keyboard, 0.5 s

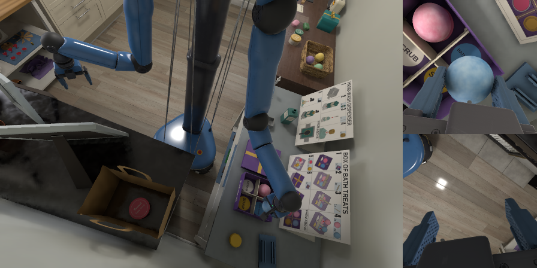R -506 761 603, -6 100 -1, -91 -6 -40, 94. L 430 875 63, 13 99 -2, 37 -6 -93, 64. Base. Camera 1003, 11 90 43, 99 -12 0

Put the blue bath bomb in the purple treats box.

L> f50 s1 x6
